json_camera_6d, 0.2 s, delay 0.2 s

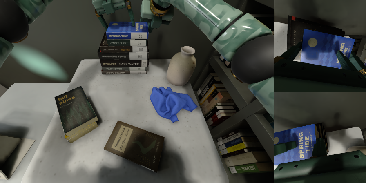R 56 -278 500, -13 5 99, 99 2 13, 0. L -76 -290 494, 25 41 88, 97 -10 -22, 110. Base. Head 9 52. Camera 1190, 0 -62 -78
{"right": {"position": [0.056, -0.278, 0.500], "rotation": [0.010, -0.998, 0.055, 0.991, 0.017, 0.133], "gripper": 0.000}, "left": {"position": [-0.076, -0.290, 0.494], "rotation": [0.001, -0.908, 0.418, 0.969, -0.103, -0.225], "gripper": 0.110}, "base": [0.000, 0.000, 0.000], "head": [0.150, 0.900]}

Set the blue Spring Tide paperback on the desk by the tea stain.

{"right": {"position": [0.045, -0.283, 0.491], "rotation": [0.004, -0.998, 0.055, 0.986, 0.013, 0.167], "gripper": 0.000}, "left": {"position": [-0.066, -0.296, 0.482], "rotation": [0.006, -0.908, 0.418, 0.958, -0.116, -0.264], "gripper": 0.110}, "base": [0.000, 0.000, 0.000], "head": [0.149, 0.900]}
